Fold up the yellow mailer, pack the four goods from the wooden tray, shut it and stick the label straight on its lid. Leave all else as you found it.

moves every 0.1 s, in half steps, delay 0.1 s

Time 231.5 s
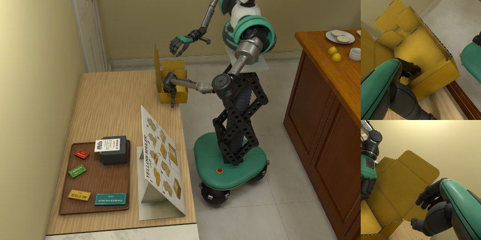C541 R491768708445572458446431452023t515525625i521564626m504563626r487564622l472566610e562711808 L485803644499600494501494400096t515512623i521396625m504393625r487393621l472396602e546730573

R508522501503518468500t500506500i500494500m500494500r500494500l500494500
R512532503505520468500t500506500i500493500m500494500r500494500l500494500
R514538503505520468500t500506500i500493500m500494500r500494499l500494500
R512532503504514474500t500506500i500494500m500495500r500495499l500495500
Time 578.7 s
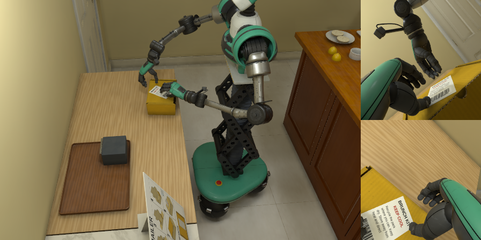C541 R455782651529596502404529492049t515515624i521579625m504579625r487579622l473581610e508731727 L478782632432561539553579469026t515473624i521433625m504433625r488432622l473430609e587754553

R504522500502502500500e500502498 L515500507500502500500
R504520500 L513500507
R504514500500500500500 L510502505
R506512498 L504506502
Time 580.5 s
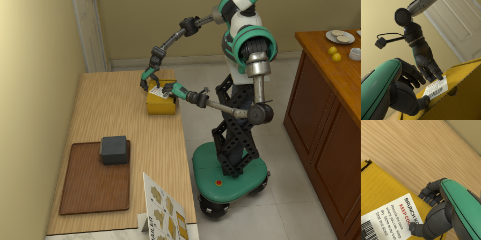C541 R458790651529596501404529496050t515515624i521580625m504579625r487579622l473582610e509733726 L480784634432561540553579469024t515472624i521433625m504433625r488432622l473430609e587754552

L490504505t500507502
L490506505t500507502
R502504500t501500501i500498501 L492506505
Rm501499500 L491506507
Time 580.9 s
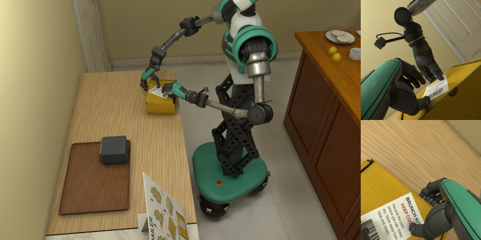C541 R458790651529596502404529496052t515514624i521581625m504580625r487579622l473582610e509733726 L480783634432562540553579469025t515472624i521433625m504433625r488432622l473430609e587754553

Ri500496501m501498500 Lt500508501
Rt501501500i500499500m501499500r500499500
Rt501507499i500497499m500498499r500496500l500496500
Rt501513498i500494499m500496499
Rt501519497i500491499m500494499 L492508505
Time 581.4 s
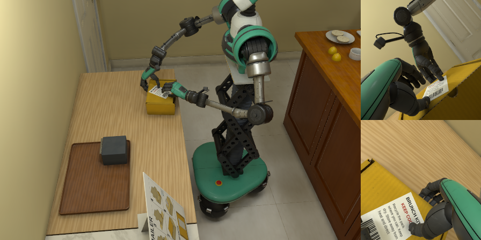C541 R458790651529596502404529496052t515515625i521582626m504581626r487579622l473581610e509733726 L480783634432562540553579469026t514473624i521433625m504433625r488432622l473430609e587755554

R502506498t501517497 L490510505
R504508498t501513498i500492499r500498499 L487510507t501508502
R506510498t501508499i500494499m500495499 L487512509
R508510499t501504500i500495500m500496500r501498499 L485512509
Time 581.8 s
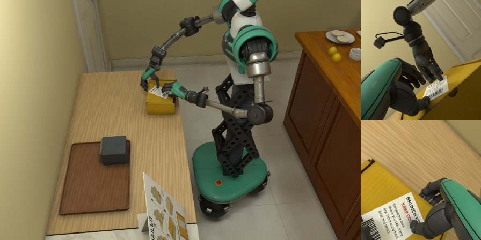C541 R458789651529596502404529496048t514519624i521582626m504581626r487579622l473578610e509733726 L480783634432562540553579469026t515473624i521433625m504433625r488432622l473430609e587755554

R508512497t501502500i500496500r501499500 L483514511
R508512497t501500500m500496499r501499500 L481514510
R510512495t501493501i501494500r500499500l500504500 L483514511
Rt501492501i501493500r500498500 L483514511t502510502
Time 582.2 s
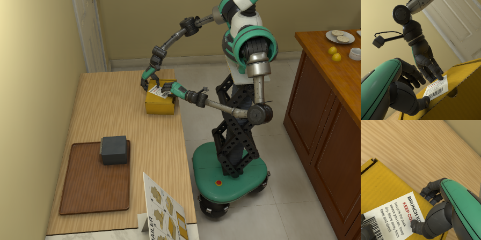C541 R459789651529596502404529497049t514520624i520585625m503583626r487581622l473578610e509733727 L479783635432562540554579469025t514472624i521433625m504433625r488432622l473430609e587755554

Rt502491501i501491500m501493499r500497500
R508512495t501494500i501489499m501492499
Rt501497500i501488499m501491499r501496500
Ri501487499m501490499 Lt502511502
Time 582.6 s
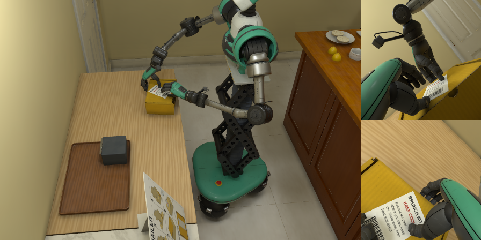C541 R459790651528596502404528497058t515512625i521585625m503584625r487582622l473582610e509734727 L479783635432562540554578469025t515472624i521433625m504433625r488432622l473430609e587756555

Ri501487499r500495500
Rt500501500i501486499m502490499 L485512511502500504500
Rt500502500i500485499m502489499 L485512511503500506500t502511502
Rt500503500 L485512509t502511502
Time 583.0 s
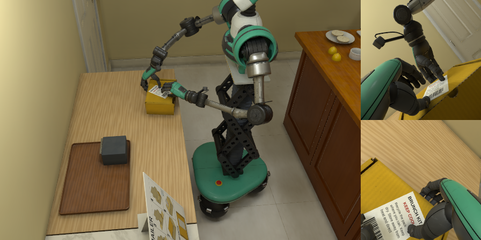C541 R459790651527596502404527497057t516510625i521583625m504582625r487580622l473582610e509734727 L479783635432561540553579469026t515473624i521433625m504433625r488432622l473430609e587755554

Rt500504500i500484499m501489499 L487512509503500506500t502511502
Rt499505500i500484499m501489499 L487512511503500506500
Rt499506500i500483499m500488498r501496499 L487512509503500506500
L487512509503500506500
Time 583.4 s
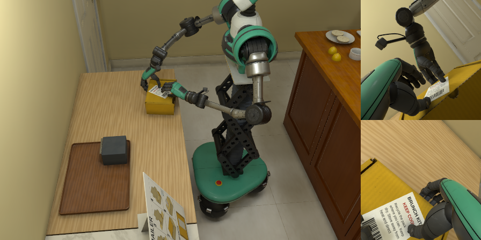C541 R458790651527596502404527497056t515511625i521582625m504581626r487580622l473582610e509734727 L479783635430559541551581470027t515475625i521433625m504433625r488432622l473430609e585754552

Rt499507500i500483499
Ri500482498m501488498 L487512509502500504500
Rt500508499 Lt502508501
Ri500481497
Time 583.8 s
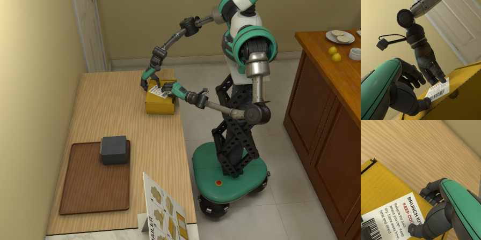C541 R458790651528596502404528497055t515512625i521582626m504581626r488579621l473582610e509734727 L479783635429557542549582471028t515475625i521433625m504433625r488432622l473430609e584753551

Rt500508499m501487497r500497499 L487514509
Rt500508499i500481497 Lt502507501
Ri500480497r499498500 L487512509
Rt500509500 L487510509t502507502
L487508509t502506502
Ri500479496m500487497
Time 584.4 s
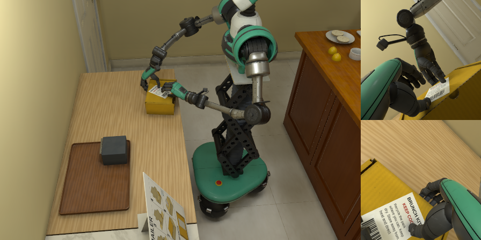C541 R458790651528596502404528497053t515513624i521581626m504580625r487579621l473582610e509734727 L479782635429557542549582471028t515476625i521433625m504433625r488432622l473430609e584753551

Rt500509499 L489508507t502505501
R515510493r500499500 L489506507t502504501
Rt500510499i500479496m501487497
Rr501500500 L489504507t502503501
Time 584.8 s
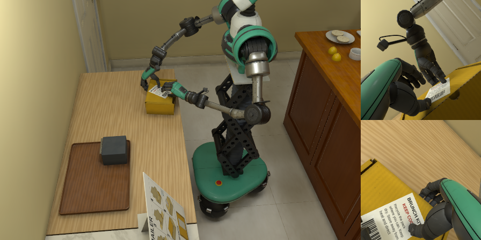C541 R458790651528596502404528497052t515513624i521580625m504579625r487578621l473582610e509733727 L479782635429557542549582471029t515477625i521433625m504433625r488432622l473430609e584753551

Ri500479496 Lt502502501
Rt501511499 L489504507t502501500
Rr500501500 Lt502500500
Rt501512499 Lt501499500
Ri500478496 Lt501498500
Rt501512499m501488497 Lt501497500
Rt501513499 Lt501496500
L490502505
Lt501495500
R513508493 L489500507
Rt501514499 L489498507t501494499
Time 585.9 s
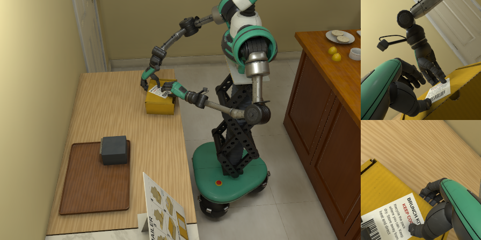C541 R458790651529596502404529497051t515513624i521580625m504579625r488579621l473582610e509733727 L479782635430558542550582471030t515477625i521433625m504433625r488432622l473430609e584753551

Ri500477495 Lt501493499
R513510493 L490498505t502492499
R511510493m501489497 L490496505t502491499
Rt501515498 Lt502490499
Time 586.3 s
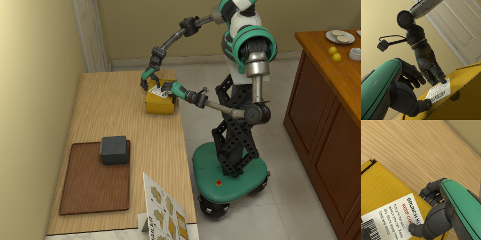C541 R458790651529596502404529497051t515513625i521579625m504578625r488579621l473582610e509733727 L479782635430558542550582471031t515478625i521433625m504433625r488432622l473430609e584753551

Lt501489498
Rm501490498 Lt501488498
Rt501516498i499478496 Lt501487498
Lt502486498
Rt501516498m501491498 Lt502485497
R512510495 L489494507t502484497
Rt502516498m500491498
R512512495t502516498 L489492507t502483497
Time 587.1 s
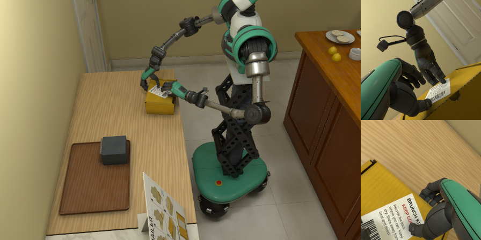C541 R458790651529596502404529497050t514514624i520579625m505578625r488579621l473582610e509733726 L479782635430558542550582471030t515478625i521433625m504433625r488432622l473430609e584753551

Lt502482496
R512514495i501478496m500492498 L489490507
Lt502481496
R512516495 L490488505t502480495
Rm501493499 Lt502479495
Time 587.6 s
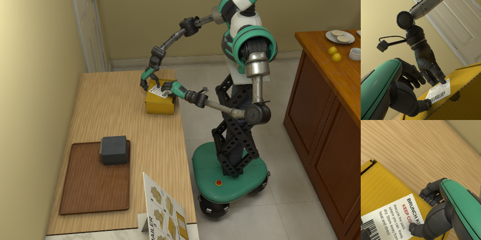C541 R458790651529596501404529497049t514514624i521579625m504578625r488579621l473582610e509733726 L479782635430558542550581471031t515478625i521433625m504433625r488432622l473430609e584753551

Rt503517498i500479496 Lt503478495
hold
Rm500494499 Lt503478494
Lt503478494
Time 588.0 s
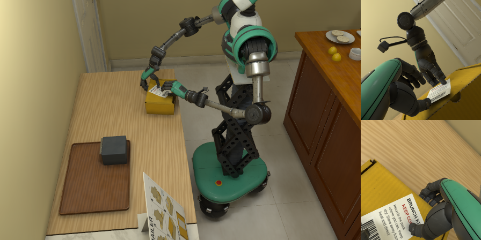C541 R458790651529596501404529497050t515514624i521579625m504578625r488579621l473582610e509733726 L479781635430558542550582471029t515476625i521433625m504433625r488432622l473430609e584753551

Lt503478494
L485492507t503479494
Rt503517498m500494499
Rm500495499 L485496509t502486496
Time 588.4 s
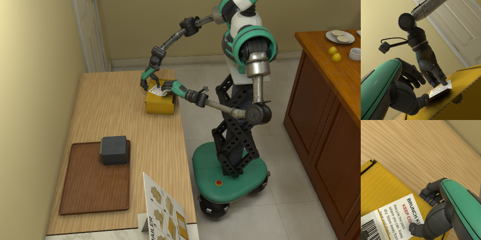C541 R458790651529596501404529497049t515514624i521578625m504578625r488579621l473582610e509733726 L479780635430557542549582471015t516463621i521433625m504433625r488432622l473430609e585753551

Ri501481496 Lt501498500
Ri500484496 L496496502t499507503
Rt502519498i500485496m500501500 Lt499511504
Ri499486496 L500496500t498515505
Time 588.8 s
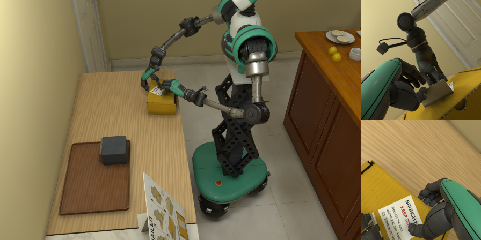C541 R458790651530595501405530497046t515513624i522574625m504574625r488579621l473582610e509734726 L477780636429556542549583471009t517457620i521433625m504433625r488432622l473430609e583754552

Ri500487497m500502500 L500496500t498514504
Rt502520498i500488497m500503501 Lt499511502
Ri500489498m500503501
Ri499489498
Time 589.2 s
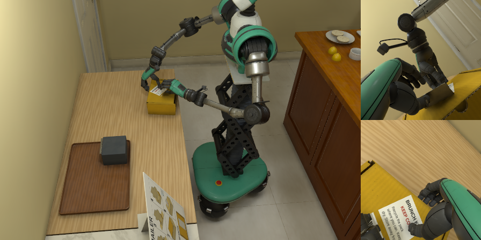C541 R459790651531595501405531497048t515513625i522575625m504577625r488579621l473582610e509734726 L477779636429556542548583472025t515472624i521433625m504433625r488432622l473430609e583754552

Ri499490498m500502500
Rt502519497m500501500 L498500500
Ri500491498
R500510500 L496502504497500494500
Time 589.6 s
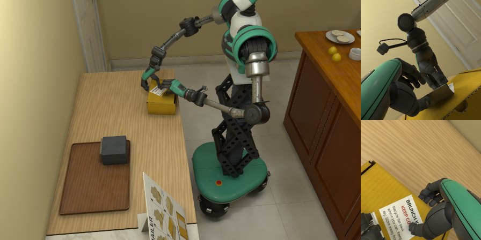C541 R459790651531595501405531496048t515514625i521576625m504579625r488579621l473582610e509734726 L477779636429556542548583472026t515474624i521433625m504433625r488432622l473430609e583754552

R494504500i500491499 L495498512495502490500e503508510
R490498499i500492499 L495500512493504487500e458474470
R488488501 L494506505487502483500e432454450
R488476503t501510499m500499500l500499500 L492512505486502477500
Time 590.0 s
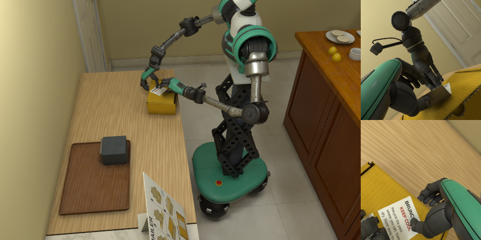C541 R458789651530595502405530496036t516525623i521573625m504579625r488579621l473582610e509733726 L477779638434563540554578467026t515474624i521433625m504433625r488432622l473430609e581753551

R495466508498496504500t500497501i500498500 L493510509484502473500
R505462510498490504500t498489502i500503501m500497500r500497500l499497500 L495504510484502475500t500498500i500502500m500502500r500503500l500502500
R515472511496480506500t498488502i500506501 L502506502487500483500t500497500i500501500m500501500r500504500l500504500
R521484510493472509500t499494501i500503501m500495500r500495500l500495500 L506506498t501486497i500507498m500503499r500505500l500506500
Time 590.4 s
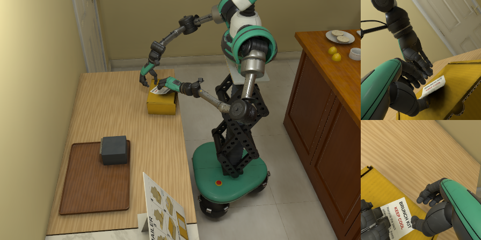C541 R457782652528596502404528491034t516525624i521571625m504577625r488578621l473580610e508731728 L476782639446577533565563459025t515473624i521434625m504434625r488434622l473431609e565744544

R523494508493466511500 L508506497t500497500i500504500m500504500l500504500
R525498508493464511500t500502500i500498500m500498500r500498500l500500499e516494545 L508506497t500498501r500505500l500506500
R525498508493464509500i500499500m500499500r500496500l500497500 L506506495t499502502i500501501m500504501r500505500l500506500
R523496508491466509500t500512498i500494499m500497499r500494500l500494500 L506506495t500498501i500504500m500504500r500505500l500506500
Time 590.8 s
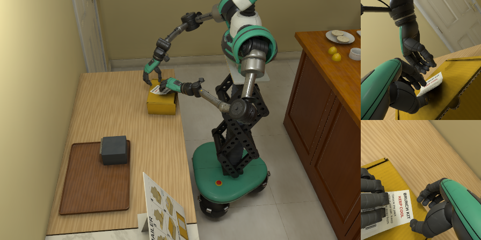C541 R462781654519598503408519466036t515522624i521572625m504573625r488574621l473576609e512731737 L477783639447579532567562458015t515468624i521438625m504437625r488439622l473438610e565742543

R523496508491466509500t500503500i500496500m500495500r500496500l500496500 Lt500496500i500505500m500505500r500506500l500506500
R525496508493464509500t500503500i500498500m500498500r500495500l500495500 Lt500494500i500505500m500505500r500506500l500506500
R525498508493464511500t501513496i500492498m500495499r500496500l500496500 Lt500495500i500505500m500505500r500506500
R523498510491464511500t500501500i500497500m500497500 Lt500495500i500505500m500505500
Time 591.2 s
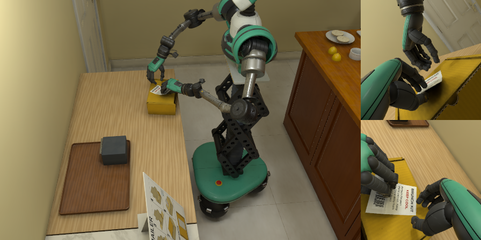C541 R467780656511599502419510442027t515527624i521569625m504570625r488568621l473570609e516730746 L478784638447579532567562458005t515463625i521443625m504443625r487446622l472445610e566742543

R523498510491464509500t499501501i500497501m500496500r500496500l500495500 Lt500495500i500505500m500505500
R523496510493466509500i500499501m500496500r500495500l500495500 Lt500493498i500504499m500502499
R525498510493466509500t500501501i500496500m500496500l500495500 Lt502477490i499511495m500506497r500502500l500503500
R525498508491464509500t500504500i500495500m500496500r500495500l500495500 Lt504466481i498518491m500509495
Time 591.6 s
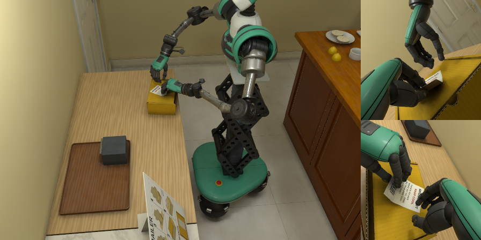C541 R472780658503600498436500423019t515530624i521564625m504564625r488562622l473564609e521728753 L478784638447579532567562458000t515460625i521446626m504446626r488449622l473447610e566742543

R523498508491466509500t500505500i500496500m500496500r500496500l500496500 Lt505465480i498520490m501510494
R521498508493468509500t500504500i500495500m500496500r500496500l500496500 Li497522489m501511494r500502500
R517504507495474508500t500504500i500496500m500496500 Lt503466479i495525487m501510494
R512512505496482506500m500496500 Li496527486m500509496
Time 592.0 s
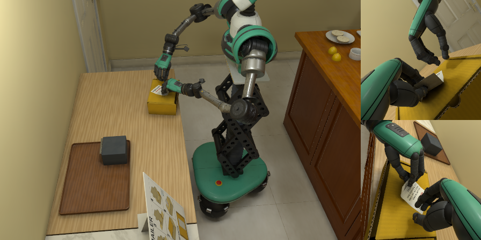C541 R476779659497600492457492410009t515535624i521558625m504560625r488558622l473559609e525726759 L478784638447579532567562458000t517453622i522445626m504451623r487452622l473450610e566742543

R508520503496490502500t501510497i500495498m500498499 Lt503468480i497528485m501505498
R504524502t500501500i500499500m500499500
R500522500t500505499i500497499m500499500
R500520500502500500500t501510496i500494498m500497499 Li497530484r500501500l500501500
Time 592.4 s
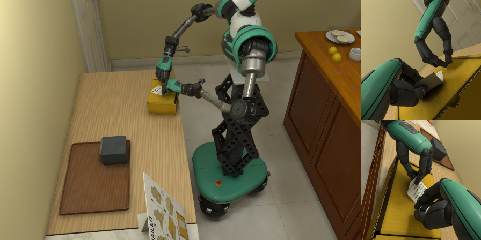C541 R478784660496599490463489408000t515541623i521555625m504557625r488557621l473558609e527727760 L478784638447579532567562458000t517452622i522444626m505452623r487452622l473450610e566742543

R500516500t500497501i500501501m500499501e496498498 L500500500500502500500
R500514500m500500501
R500512500
R500512500i500501500
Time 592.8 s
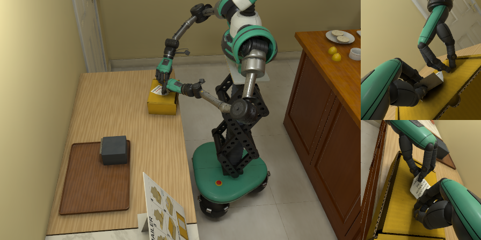C541 R477787660496599491463490407001t515539624i521555626m504556626r488557621l473558609e526727760 L478784638448579533566562458000t517452622i522444626m505452623r487453622l473451610e566742543

R500512500
hold
Rt499497501 Lt502469481i497531483m500504498
hold
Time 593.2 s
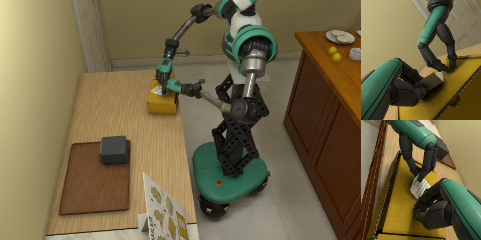C541 R477787660496599491463490407002t515539624i521556626m504556626r488557621l473558609e526728760 L478784638447579533566562458000t517452622i522444626m505452623r487453622l473451610e566742543

L500498502t501471483i497527487m500503499
Rt499497501 L496492504t500476487i498524489m500502500
Rt499496501 L492486505t500479489i498523489m500501500
L487484507t499481491i498521490m500499500
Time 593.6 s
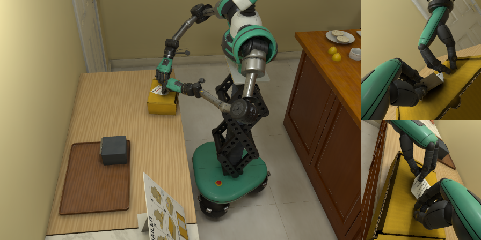C541 R477787659496599491463490407002t515539624i521556626m504556626r488557621l473558609e526728759 L478783638448579533566562458000t517453622i521444626m504453623r487453622l473451610e566742543

L485484509t499482492i499522490
Rt500496501 L485484509t499483492i499521491m500498501
L485486509t499484493
L485488509t498484493i499522490
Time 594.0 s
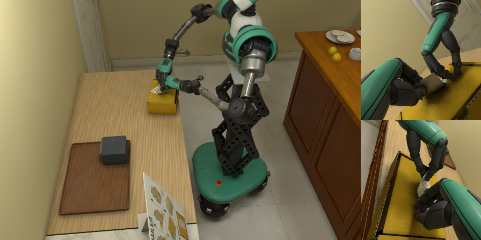C541 R478787659496599491463490407002t515539624i521556626m504556626r488557621l473558609e526728759 L476779640447579533566562458000t516453623i520444626m504452623r487453622l473451610e563741543

L485488509t498485493
Rt500495501 L487488507
L489486507
L490486505
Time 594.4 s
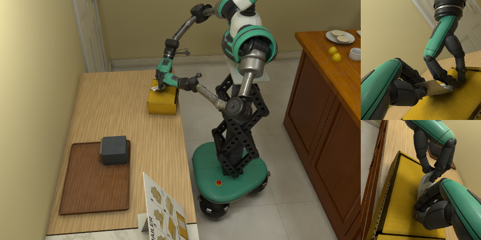C541 R477787659496599491463490407002t515539624i521556626m504556626r488557621l473558609e526728759 L473776641448579533566562458000t515454623i522447626m504449625r487453622l473451610e560740543

L490486505t499486494i497519491m500503499
R502512502 L492492503
Rt499495502
Rt499494502
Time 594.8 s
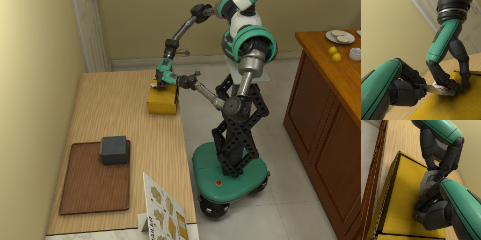C541 R477787659496599491463490407002t515539624i521556626m504556626r488557621l473558609e526728759 L472774642448579533566562458000t514454623i522448625m504449625r487453622l473451610e558740544

Lt501485494i497517492m501505498
hold
R500504504 Lt502485494
R501494508
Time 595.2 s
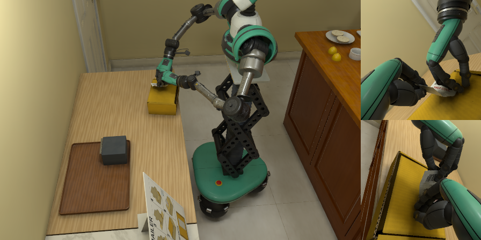C541 R478787659496599491463490407002t515539624i521556626m504556625r488557621l473558609e526728760 L472774642448579533566562458000t514454623i521448625m504449626r487453622l473451610e558740544

R498486520t500493502
R497480532t500497501m500501500l500501500
R493478542500498500500t501502499
R484476549504496498500t501504499i500501500m500501500r500501500
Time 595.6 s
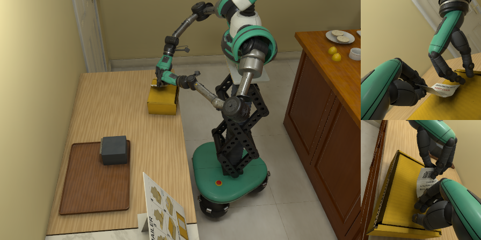C541 R477784664496600491463490407009t514532626i521556626m504556626r488557621l473559609e528725762 L472774642448579533566562458000t514454623i521449625m504449626r487453622l473451610e558740544

R463468555512490497500t500501499i500503500m500503500r500503500l500503500
R447460556517486493500t500499499
R459470537512488495500 Lt503485494m500505497
Ri500501500
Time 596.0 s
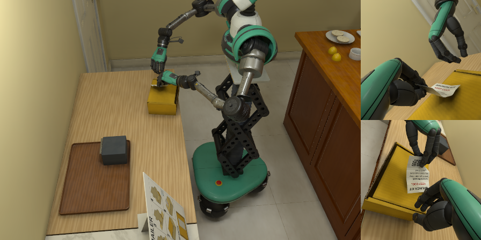C541 R469777676499600499470499405009t515534625i521559626m504559625r488559621l473562609e528720764 L472774642448579533566562458000t514454623i521449625m504449626r487453622l473451610e558740544

R500498502
hold
L502498500500498500500
L502488502506490502500t505485493
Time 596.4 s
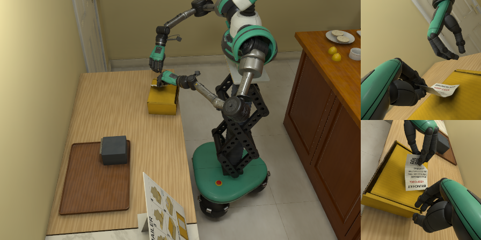C541 R468776677500600500472500404010t515534624i521559626m504559626r488560621l473562609e527720764 L472774642448579533566562458000t513454623i521449625m503449625r487453622l473451610e558740544

L503478506512480505500
L507476509514474505500e516536523
L507482509513470507500e518540530
L507488509515468509500e521548538
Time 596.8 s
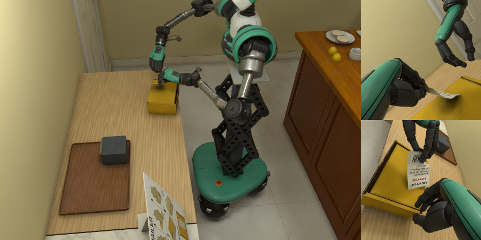C541 R468777677500600500471500404010t515534624i521559626m504559626r488560621l473562609e527720764 L472770643441574531570567473000t514455623i521449625m503449625r487453622l473451610e560745547

L509496509517468509500
L507502511517466507500
L507502511517466507500
L507502511517466509500
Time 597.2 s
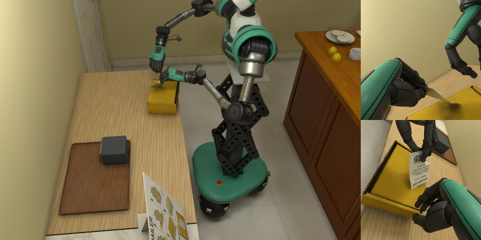C541 R468777677500600500471500404010t515534624i521559626m504559626r488560621l473562609e527720764 L473769645430567524569572499000t514455623i521449625m503449625r487453622l473451610e565755556

L507502511515466509500
L507504511515466507500t506485494i498517491
L507504513517466507500e507530565
L507502513517468507500
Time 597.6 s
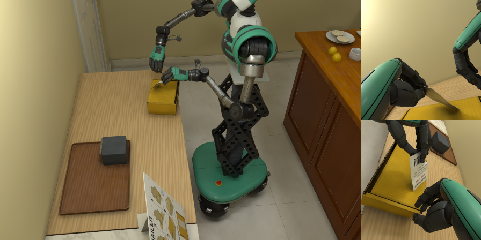C541 R468776677500600500471500404010t515534624i521559626m504559626r488560621l473562609e527720764 L475769646422561513562575525000t514455623i522450625m503449625r487453622l473451610e570764569

L505500510515468509500
L505502510515466507500
L505502510517466507500
L505502512517466507500
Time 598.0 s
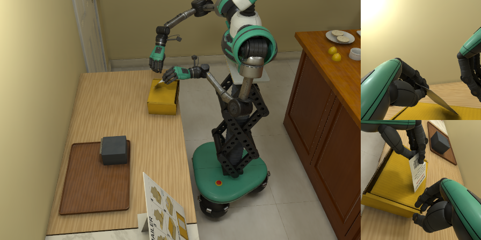C541 R468777677500600500471500404010t515534624i521559626m504559626r488560621l473562609e527720764 L476769648416555501548573548000t514455623i523450625m504450625r487453622l473451610e571769583

L505500510515468507500
L503500506510478505500
L502500502504492502500
L500500500
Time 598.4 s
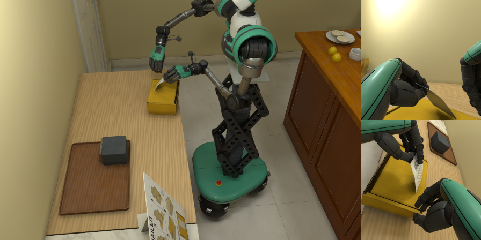C541 R468777677500600500471500404010t515534624i521559626m504559626r488560621l473562609e527720764 L476769650415551489535570562000t514455623i523450625m504450625r487453622l473451610e571771597

hold
Lt506485494i496517492m501505497
hold
L500504500502496504500
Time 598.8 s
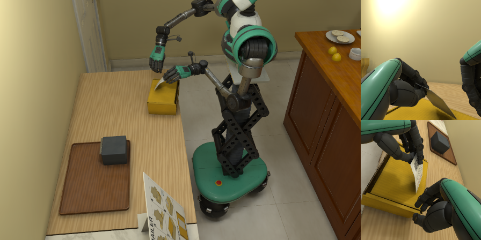C541 R468777677500600500471500404010t515534624i521559626m504559626r488560621l473562609e527720764 L476769650415551490535570562000t514455623i522450625m504450625r487453622l473451610e571771597

L500514500507490517500t506486495i497515493m500504498
L500522502510486527500t505489497i498511495m500503499
L502524502512484529500i497511494
L504522500510488523500t504490496i495511494
